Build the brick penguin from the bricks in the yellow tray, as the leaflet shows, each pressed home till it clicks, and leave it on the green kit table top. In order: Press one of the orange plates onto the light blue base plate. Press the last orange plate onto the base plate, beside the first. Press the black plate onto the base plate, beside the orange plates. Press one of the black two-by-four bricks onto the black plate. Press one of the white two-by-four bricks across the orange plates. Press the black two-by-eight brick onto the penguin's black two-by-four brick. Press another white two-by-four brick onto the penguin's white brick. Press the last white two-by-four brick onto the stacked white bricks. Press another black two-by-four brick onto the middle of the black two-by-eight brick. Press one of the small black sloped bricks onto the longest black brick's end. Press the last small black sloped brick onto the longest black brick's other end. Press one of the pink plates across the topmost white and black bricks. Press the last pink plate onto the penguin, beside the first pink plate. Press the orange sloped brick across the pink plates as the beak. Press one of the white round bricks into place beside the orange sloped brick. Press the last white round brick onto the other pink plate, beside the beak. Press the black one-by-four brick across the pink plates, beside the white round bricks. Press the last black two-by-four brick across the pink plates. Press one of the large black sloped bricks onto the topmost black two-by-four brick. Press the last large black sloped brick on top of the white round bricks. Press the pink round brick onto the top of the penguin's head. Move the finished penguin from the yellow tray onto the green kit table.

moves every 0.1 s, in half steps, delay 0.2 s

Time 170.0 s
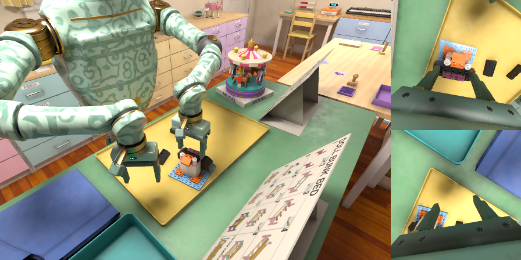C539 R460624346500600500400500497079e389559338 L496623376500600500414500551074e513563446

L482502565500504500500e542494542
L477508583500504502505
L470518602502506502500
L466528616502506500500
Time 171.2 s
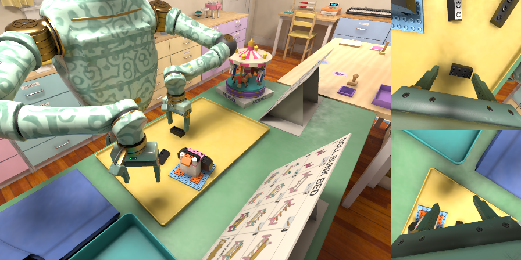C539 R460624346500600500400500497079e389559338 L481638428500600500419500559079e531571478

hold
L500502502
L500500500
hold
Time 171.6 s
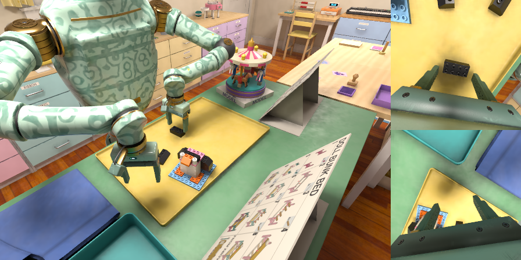C539 R460625346500600500400500497079e389559338 L480642432500600500420500560079e531574481

hold
hold
L498510498
L496520496
L496522498
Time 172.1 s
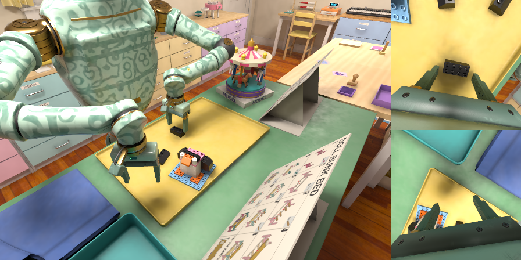C539 R460624346500600500400500497079e389559338 L480642432500600500420500560079e531574481

L498520500
L500514500
hold
hold
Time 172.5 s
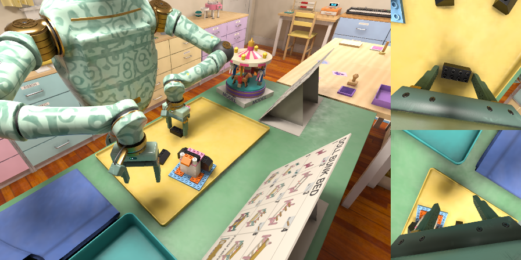C539 R460624346500600500400500497079e389559338 L479647431500600500420500560079e529577481

L498500502500500500460
L498500502500500500460
L500500500500500500460
L500500500500500500490
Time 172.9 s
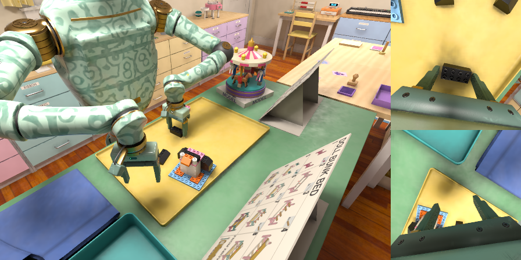C539 R460624346500600500400500497079e389559338 L479647431500600500420500560075e529578481

L500500500500500500490
L500500502500500500490
hold
hold
L498500500
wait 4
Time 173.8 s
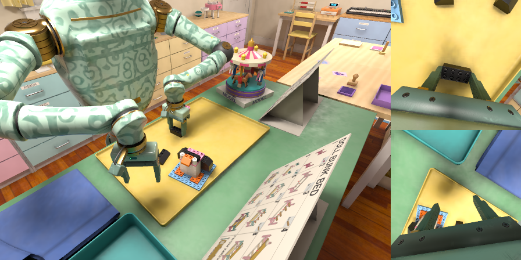C539 R460625346500600500400500497079e389559338 L479647431500600500420500560063e529578481

L504484492
L509464479500498500500
L518438459
L527422438500496500500
L535416416500494500500
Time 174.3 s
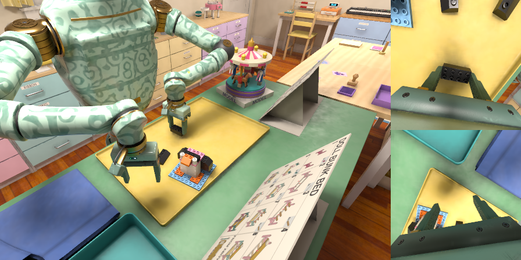C539 R460624346500600500400500497079e389559338 L481642428500600500419500559063e530575480

L542422399500494500500
L546448389500494500500
L548472385498492500500
L544490393498492500500
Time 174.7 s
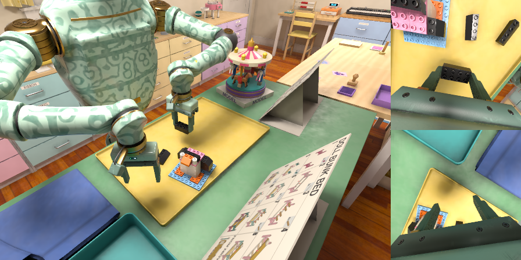C539 R460624346500600500400500497079e389559338 L489625409500600500417500556063e530563470

L539498408498494498500
L530502430498496498500
L521504451
L513510473498498498500
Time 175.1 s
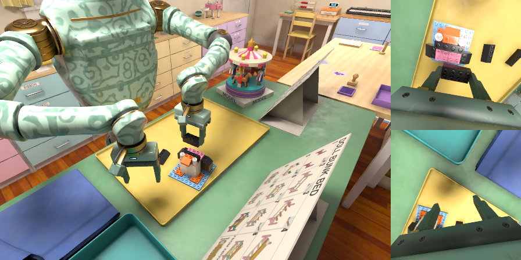C539 R460625346500600500400500497079e390559338 L498623388499600501415499552063e523561456

L505514488
hold
hold
L500500502
